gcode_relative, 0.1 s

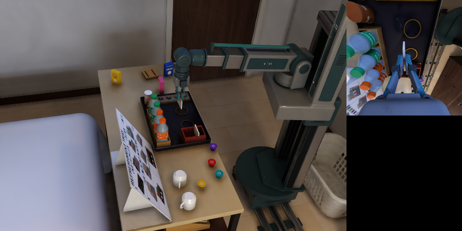R 628 155 153, 0 -1 -100, -96 -28 0, 4. Base. Camera 703 1532 1225, -3 -75 -66, -100 0 4

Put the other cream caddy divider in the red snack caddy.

G91 G1 X-8.0 Y22.3 Z-3.2 A0.0 B0.0 C-0.2 S0.0
